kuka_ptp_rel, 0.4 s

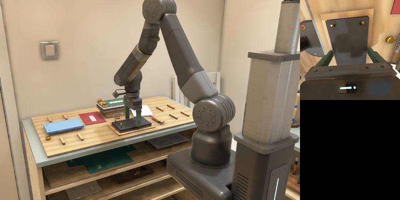R joints -19 43 95 0 42 109, 518 94 46, 0 0 -100, 100 0 0, 110. Torso joints 420. Base. Camera -579 655 550, 82 -49 -31, -51 -86 1

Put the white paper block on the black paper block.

PTP_REL {A1 2.84, A2 -4.29, A3 -0.59, A4 -0.28, A5 4.49, A6 -8.08}
